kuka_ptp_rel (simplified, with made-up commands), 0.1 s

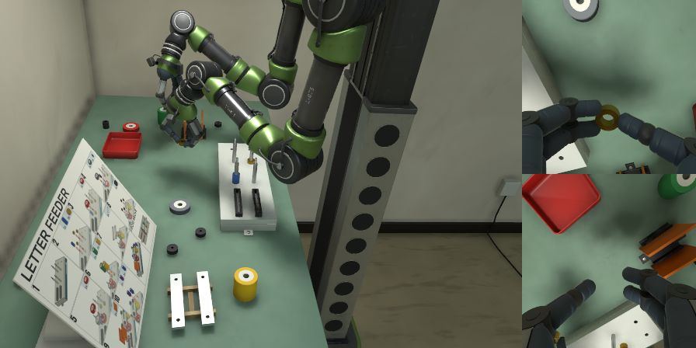R joints 17 -1 124 41 -107 122, 441 -260 177, 0 0 -100, -51 -86 0, 30, tips 0 -24 146, 12 23 147, -12 23 147. L joints -49 2 110 -16 -77 -157, 393 -94 119, -2 3 -100, 91 -41 -3, 15, tips 0 16 128, 12 -16 131, -12 -15 131. Torso joints 681. Base. Camera 324 1027 773, -13 -82 -55, -99 9 9

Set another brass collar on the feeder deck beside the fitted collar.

R: GRIP(30.2)
L: PTP_REL {A1 -2.64, A2 -1.37, A3 1.86, A4 0.67, A5 -0.30, A6 -0.93}
L: GRIP(0.5)
